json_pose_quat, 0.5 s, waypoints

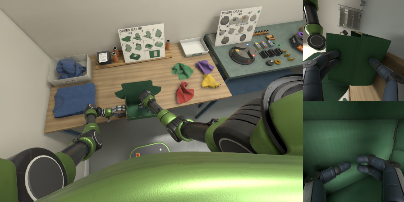R 479 -29 807, 5 39 -92, 6 92 39, 11, tips 0 -14 128, 12 14 130, -12 14 130. L 459 128 885, -4 -99 -14, -6 14 -99, 73, tips 0 47 144, 12 -43 145, -12 -43 145. Base. Camera 87 -11 1787, 41 -9 -91, -21 -98 0
{"right": {"position": [0.479, -0.029, 0.807], "rotation": [0.018, 0.033, 0.980, 0.198], "gripper": 0.011, "thumb": [0.000, -0.014, 0.128], "index": [0.012, 0.014, 0.130], "middle": [-0.012, 0.014, 0.130]}, "left": {"position": [0.459, 0.128, 0.885], "rotation": [0.034, 0.012, -0.754, 0.656], "gripper": 0.073, "thumb": [0.000, 0.047, 0.144], "index": [0.012, -0.043, 0.145], "middle": [-0.012, -0.043, 0.145]}, "base": [0.000, 0.000, 0.000]}

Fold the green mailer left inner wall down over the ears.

{"right": {"position": [0.477, -0.030, 0.796], "rotation": [0.016, 0.032, 0.979, 0.202], "gripper": 0.034, "thumb": [0.000, -0.038, 0.138], "index": [0.012, 0.014, 0.131], "middle": [-0.012, 0.014, 0.131]}, "left": {"position": [0.459, 0.105, 0.869], "rotation": [0.019, -0.030, -0.897, 0.441], "gripper": 0.070, "thumb": [0.000, 0.044, 0.144], "index": [0.012, -0.043, 0.146]}}
